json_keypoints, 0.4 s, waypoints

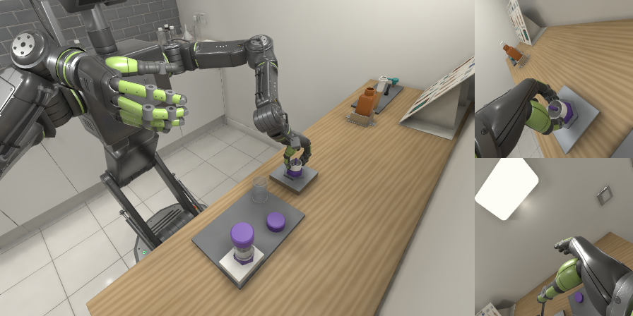R 498 -120 1314, 55 81 -22, 81 -58 -11, 96, tips 15 -12 123, 21 106 124, 4 106 125, -13 107 122, -28 104 102. L 560 228 930, -1 0 -100, -43 -90 1, 35, tips 15 -20 124, 24 -70 126, 7 -70 125, -10 -40 65, -21 -39 58. Base. Camera 801 -327 1452, -51 57 -64, 78 63 -7
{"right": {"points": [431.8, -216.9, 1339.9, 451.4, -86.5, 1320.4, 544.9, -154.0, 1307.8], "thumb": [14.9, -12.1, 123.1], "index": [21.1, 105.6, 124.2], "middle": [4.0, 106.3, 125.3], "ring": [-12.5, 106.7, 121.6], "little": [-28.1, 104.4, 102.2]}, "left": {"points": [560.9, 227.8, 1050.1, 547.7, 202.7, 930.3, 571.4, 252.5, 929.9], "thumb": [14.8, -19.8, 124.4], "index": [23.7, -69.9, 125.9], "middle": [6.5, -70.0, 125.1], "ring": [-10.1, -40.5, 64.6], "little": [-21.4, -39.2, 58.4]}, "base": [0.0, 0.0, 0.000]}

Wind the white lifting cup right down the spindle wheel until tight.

{"right": {"points": [431.8, -216.6, 1340.2, 451.4, -86.3, 1320.5, 544.9, -153.8, 1308.0], "thumb": [14.9, -12.0, 123.1]}, "left": {"points": [562.4, 227.9, 1047.0, 541.9, 220.9, 927.3, 579.4, 233.5, 926.7], "thumb": [15.9, -32.8, 122.4], "index": [22.6, -62.6, 124.8], "middle": [6.5, -65.0, 124.1], "ring": [-10.0, -40.4, 60.4], "little": [-21.0, -39.7, 54.6]}, "base": [0.1, 0.0, 0.000]}
